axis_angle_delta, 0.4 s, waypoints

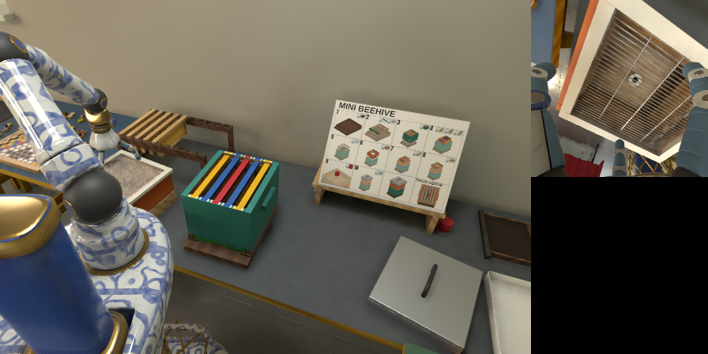R 478 165 180, 5 9 -99, -50 -86 -11, 142, tips 0 -93 140, 80 46 140, -81 47 140. Base. Camera -487 -352 884, 78 -2 -62, -2 -100 0

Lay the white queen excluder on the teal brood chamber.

position: 0.0 0.0 -1.8; thumb: 0.0 -0.1 -0.1; index: 0.1 0.0 0.0; middle: -0.1 0.1 -0.1
base: 0.0 0.0 0.0
